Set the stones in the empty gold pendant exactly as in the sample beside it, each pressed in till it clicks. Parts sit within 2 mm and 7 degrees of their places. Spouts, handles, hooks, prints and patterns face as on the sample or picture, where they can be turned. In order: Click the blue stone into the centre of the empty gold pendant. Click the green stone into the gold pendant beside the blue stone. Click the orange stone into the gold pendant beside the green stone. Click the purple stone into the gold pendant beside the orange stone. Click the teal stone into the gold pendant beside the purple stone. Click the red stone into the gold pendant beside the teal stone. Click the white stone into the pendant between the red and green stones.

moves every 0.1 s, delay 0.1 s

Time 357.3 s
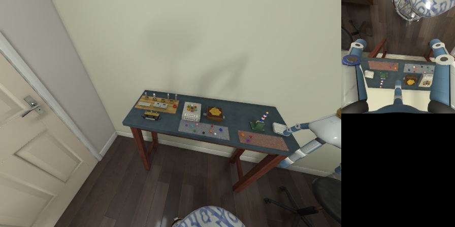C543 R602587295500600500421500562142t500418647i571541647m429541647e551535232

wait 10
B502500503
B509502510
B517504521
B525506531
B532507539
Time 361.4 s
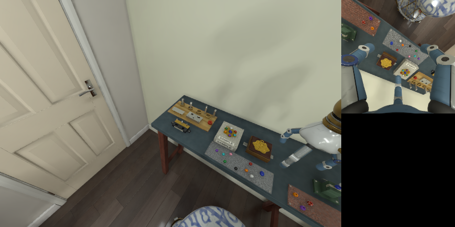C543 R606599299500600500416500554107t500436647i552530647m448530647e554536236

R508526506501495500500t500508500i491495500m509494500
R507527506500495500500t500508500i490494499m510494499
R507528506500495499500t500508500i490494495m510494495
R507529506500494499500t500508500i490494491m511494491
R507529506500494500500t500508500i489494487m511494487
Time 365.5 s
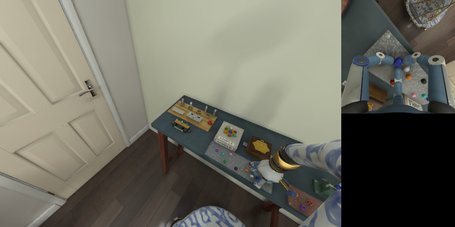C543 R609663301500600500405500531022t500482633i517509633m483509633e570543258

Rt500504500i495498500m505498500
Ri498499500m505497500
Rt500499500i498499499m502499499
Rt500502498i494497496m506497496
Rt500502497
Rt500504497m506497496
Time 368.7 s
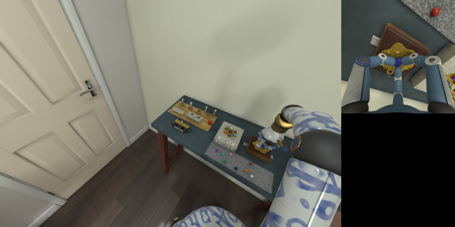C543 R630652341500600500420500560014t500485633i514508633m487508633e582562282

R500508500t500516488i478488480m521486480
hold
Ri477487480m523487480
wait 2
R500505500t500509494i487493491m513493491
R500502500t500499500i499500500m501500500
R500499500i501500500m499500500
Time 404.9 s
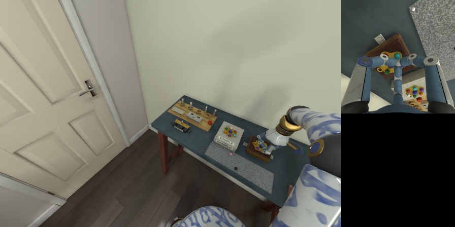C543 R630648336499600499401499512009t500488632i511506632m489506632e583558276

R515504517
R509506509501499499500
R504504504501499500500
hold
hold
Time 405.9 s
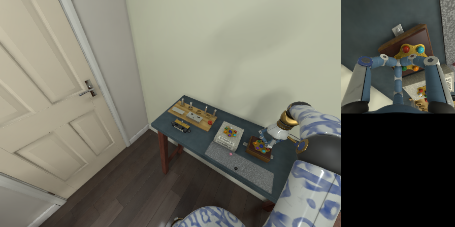C543 R637651344500600500400500509009t500488632i511506632m489506632e589567282

R500507499t500515488i479488481m520488481
R500507499t500516488i479488480
R500509500
R500509500
hold
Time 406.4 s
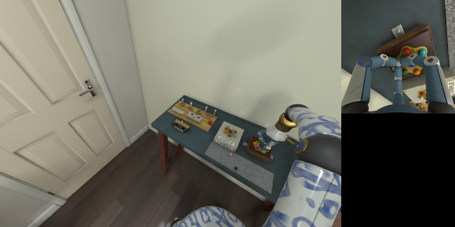C543 R637653345500600501400500509009t500488632i512506632m489506632e589568283

R500508500499500500500
hold
Rt500512491i483490486m517490486
R500505500t500504497i493496496m506496496
R500502500t500499500i500500501m500500501
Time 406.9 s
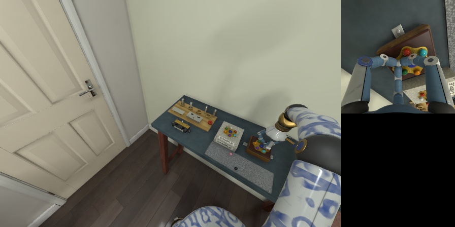C543 R637653345500600500400500509009t500488632i512506632m489506632e589568283

R500499500t500499500i501501500m499501500
R500495500t500498500i502502500m498502500
R500486499t500497500i502502500m497502500
R499476499t500494500i505503500m495503500e494493498
R498465497t500489501i509505500m490505500
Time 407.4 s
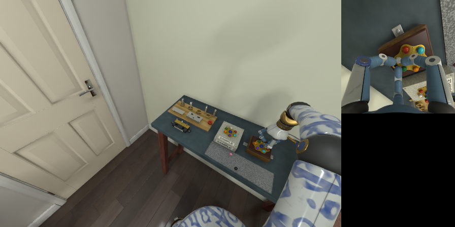C543 R637649344500600500400500509014t500485632i514508632m487508632e589567282

R496457496t500488500i510506500m490506500
R496459494t500491501
R495468494t500496500
R497483496
Rm499500500
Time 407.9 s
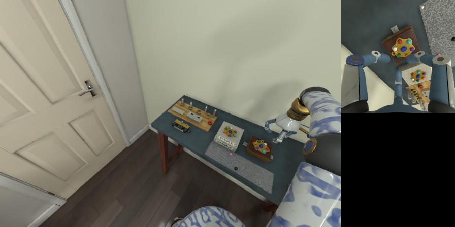C543 R635630342500600500400500509039t500472633i524514632m477514632e585561278

R500500500
hold
hold
hold
hold
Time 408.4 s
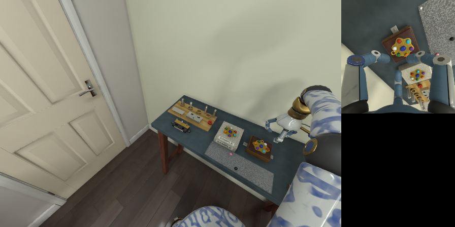C543 R635629341500600500400500509039t500472633i524514633m476514632e585560278

hold
hold
hold
hold
hold
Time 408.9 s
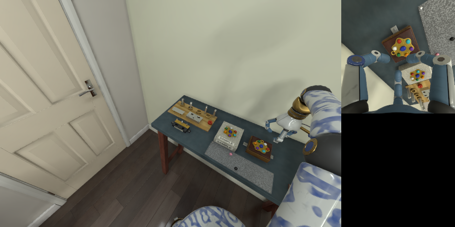C543 R635629341500600500400500509039t500472633i524514633m476514632e585560278

done
